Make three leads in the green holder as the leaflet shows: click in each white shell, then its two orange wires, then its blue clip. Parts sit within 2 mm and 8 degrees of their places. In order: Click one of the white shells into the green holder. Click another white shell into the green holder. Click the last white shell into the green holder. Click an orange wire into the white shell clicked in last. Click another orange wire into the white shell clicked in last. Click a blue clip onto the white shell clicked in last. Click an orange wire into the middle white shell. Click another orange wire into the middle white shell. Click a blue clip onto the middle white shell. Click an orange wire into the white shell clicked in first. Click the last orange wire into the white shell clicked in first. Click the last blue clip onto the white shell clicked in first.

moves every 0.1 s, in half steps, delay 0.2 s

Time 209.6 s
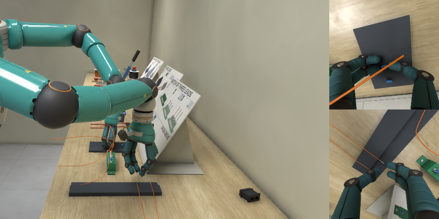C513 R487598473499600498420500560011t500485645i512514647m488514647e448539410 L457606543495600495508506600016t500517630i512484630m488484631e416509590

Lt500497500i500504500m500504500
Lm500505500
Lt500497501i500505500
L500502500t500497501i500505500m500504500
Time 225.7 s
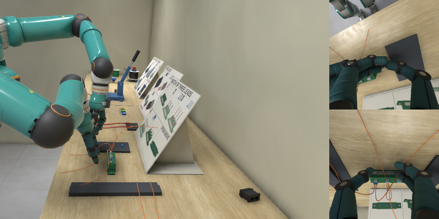C513 R450599498529595509470500595046t500468646i512531647m488531647e443553418 L445590528494600496526506596001t500511629i512499628m488487631e416498588

R503514497
R501508498500498500500
hold
Ri500501500
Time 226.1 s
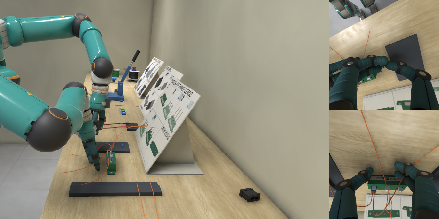C513 R451605497527596511463500593046t500468646i512530647m488531647e442554416 L445590528494600496526506596001t500511629i512499628m488487631e415498588

hold
Rt500505500i500497501m500496500
Ri500496501m500495500
Rt500506500m500495500
Rt500506500i500495500m500495500
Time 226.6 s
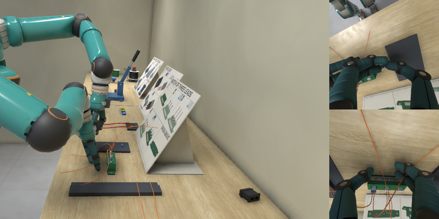C513 R451605498527596512462499593045t500468646i512531646m488530647e442554416 L445590528494600496526506596001t500511629i512499628m488487631e416498588

Rt500506500i500495500m500495500
Rt500506500m500495500
Rt500506500i500495500m500495500
Rt500506500i500495500m500495500
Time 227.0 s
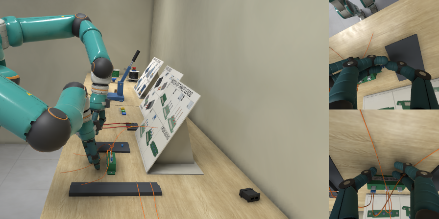C513 R451605498527596512462499593034t500476646i512529647m488524647e442554416 L445590528494600496526506596001t500511629i512499628m488487631e416498588

Rt500506500m500495500
Rt500506500i500499500m500495500
Rt500506500m500495500
Rt500506500m500495500
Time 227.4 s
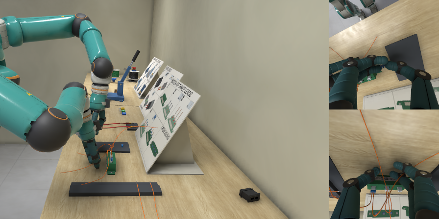C513 R451605498527596512462499593025t500482646i512528647m488519647e442554416 L445590528494600496526506596001t500511629i512499628m488487631e416498588

Rt500506500i500500501m500495500
Rt500506500i500500501m500495500
Rt500506500m500495500
Rt500506500m500494500
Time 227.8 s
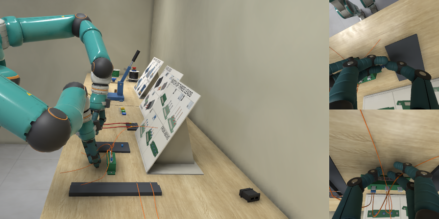C513 R451605498527596512462499593015t500489646i512529646m488514647e442554416 L445590528494600496526506596001t500511629i512499628m488487631e416498588

Rt500505500m500494500
Rm500494500
Rm500494499
Rt500502499i500499500m500498499
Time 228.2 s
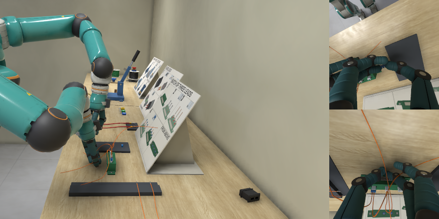C513 R451605498527596512462499593004t500497646i512529647m488508647e442554416 L445590528494600496526506596001t500511629i512499628m488487631e415498588

Rt500506497i500496499m500496497
Rt500509496i500494499m500494497
Rt500510495i500492498m500492496
Ri500493499m500492497
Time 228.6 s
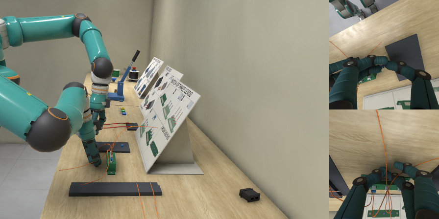C513 R451605498527596512462499593002t500498646i512529646m488506647e442554416 L445590528494600496526506596001t500511629i512499628m488487631e415498588

R500502497
R500498497497498500500
R500490497497494500500
R501478498497490503500t500504498i500500501m500492497
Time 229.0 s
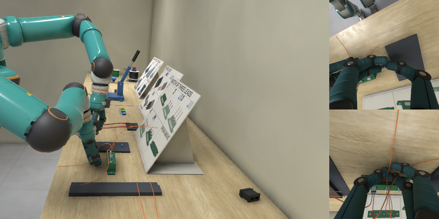C513 R451605497527596511463500593000t500502644i512523645m488506647e442554416 L445590528494600496526506596001t500511629i512499628m488487631e416498588

R501466498496486505500t500502499i500502501m500494498
R501460498495484506500t500501500i500503501m500495498
R500458497494482508500
R501458496494482508500
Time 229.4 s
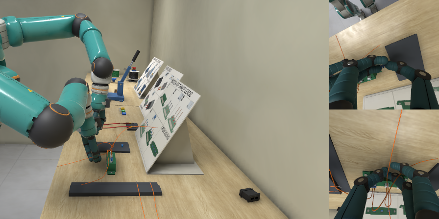C513 R451602497525596511457501590000t500502644i512522645m488506647e444551416 L445590528494600496526506596001t500511629i512499628m488487631e415498588

R502458494494482508500
R506458492497482507500t500503498m500494498
R509460489497482507500t500504498i500499500m500493498
R510462488497482507500m500493497
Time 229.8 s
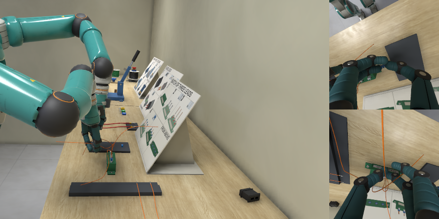C513 R451593496519598509446502584000t500501645i512524646m488506647e447544416 L445590528494600496526506596001t500511629i512499628m488487631e415498588

R511462486495482506500t500505497i500498499m500492496
R511464486495482506500t500506497i500497499m500492496
R509468486497484507500t500507496i500497499m500491496
R506476489498488506500t500504498i500500501m500493497
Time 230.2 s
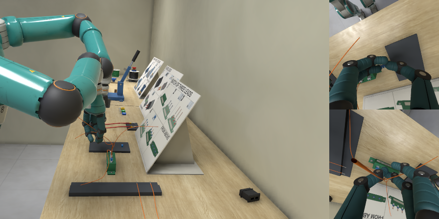C513 R453584493512599509434501575000t500501645i512523646m488505647e449538414 L445590528494600496526506596001t500511629i512499628m488487631e415498588

R505486494t500501499i500503501m500495498
R503494497500498500500
R500498500500498500500
R500500500
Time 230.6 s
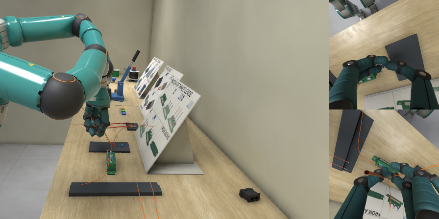C513 R455578491507600507427500568000t500501644i512522646m488505647e449535413 L445590528494600496526506596001t500511629i512499628m488487631e415498588

hold
hold
hold
hold
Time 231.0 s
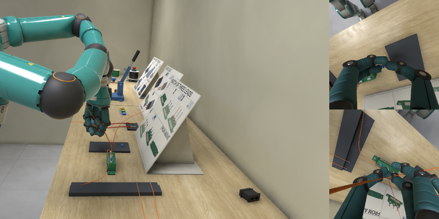C513 R455578491507600507426500567000t500500644i512524646m488505647e450534413 L445590528494600496526506596001t500511629i512499628m488487631e415498588

hold
hold
hold
hold
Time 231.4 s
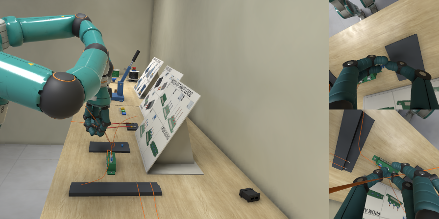C513 R455578491507600507426500567000t500500644i512524646m488505647e449534413 L445590528494600496526506596001t500511629i512499628m488487631e415498588

hold
hold
hold
hold
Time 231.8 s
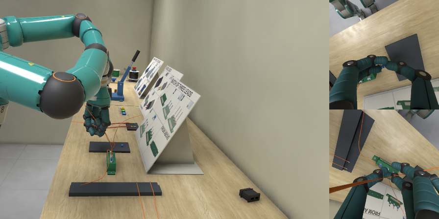C513 R455578491507600507426500567000t500500644i512524646m488505647e449534413 L445590528494600496526506596001t500511629i512499628m488487631e415498588

R499498494500496500500
R501496486500490500500
R503492474501482498500
R503488464504474498500
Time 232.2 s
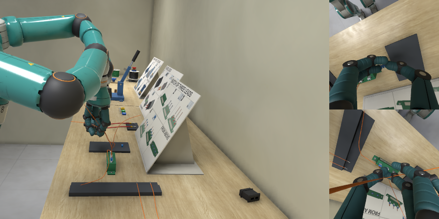C513 R455578490507600507425500567000t500500644i512524646m488505647e449534412 L445590528494600496526506596001t500511629i512499628m488487631e415498588

R504486454504470498500
R505486450503468497500
R506486451503468497500
R505490450504470498500
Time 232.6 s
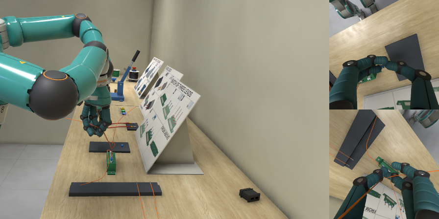C513 R456575483506599511415500553000t500500644i512524646m488505647e448533403 L445590528494600496526506596001t500511629i512499628m488487631e415498588

R504498447504476498500
R508504442504480498500
R508508442506484499500
R508510442507486498500t500503499i500499500
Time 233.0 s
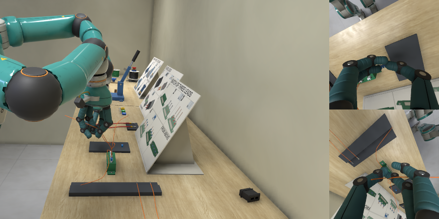C513 R457573474505599514406500535000t500500644i512524646m488505647e443530390 L445590528494600496526506596001t500511629i512499628m488487631e415498588

R508510442505486497500i500500499
R508510442504486498500i500500499
R507510444504486498500i500500499
R507510449504488498500t500504498i500499500m500494497
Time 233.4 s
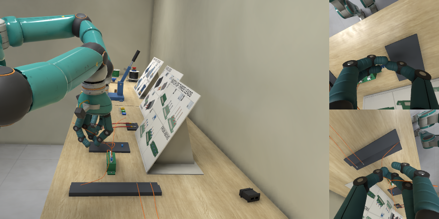C513 R459575460504598520402500522000t500500644i512524646m488505647e435529377 L445590528494600496526506596001t500511629i512499628m488487631e415498588

R506506464504492498500m500493497
R503504477503494500500t500505497i500498500
Rt500506497i500498500m500492497
Rt500507497i500497500
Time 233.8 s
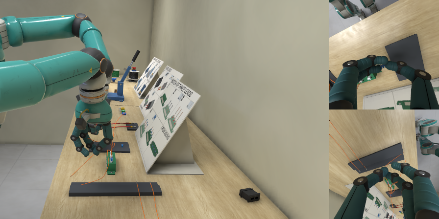C513 R460577449503597524401500513000t500501644i512523645m488505647e427527368 L445590528494600496526506596001t500511629i512499628m488487631e415498588

Rt500506497i500498500
Rm500491496
hold
hold
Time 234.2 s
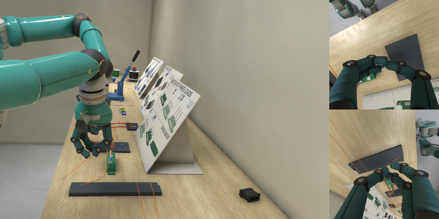C513 R460577448503597524401500512000t500502644i512520645m488505647e426526367 L445590528494600496526506596001t500511629i512499628m488487631e415498588

hold
hold
hold
hold
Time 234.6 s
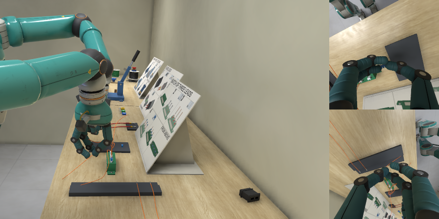C513 R460577448503597524401500512000t500502644i512520645m488505647e426526367 L445590528494600496526506596001t500511629i512499628m488487631e415498588

L499506494
L499514486
L499526473
L500536462
